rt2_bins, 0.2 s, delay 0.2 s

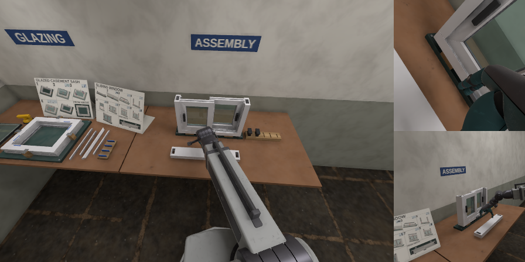R 624 198 107, 3 -15 -99, 95 31 -2, 89, tips 15 -5 122, 24 99 120, 6 100 123, -9 31 78, -19 33 71. Base. Head 5 48. Camera 32 178 873, 67 6 -74, 9 -100 0

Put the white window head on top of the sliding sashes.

0 121 121 119 137 140 107 10 128 128 128 128 128 128 128 128 128 128 128 128 128 128 128 128 128 128 128 128
